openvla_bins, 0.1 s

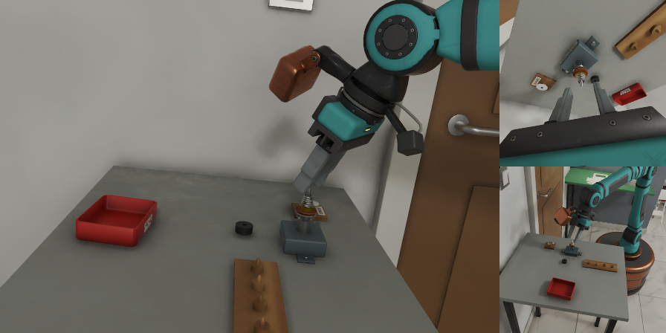R 86 18 664, -45 76 47, -57 16 -81, 39. Camera 293, 11 -96 -27

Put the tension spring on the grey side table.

127 132 130 128 128 128 90
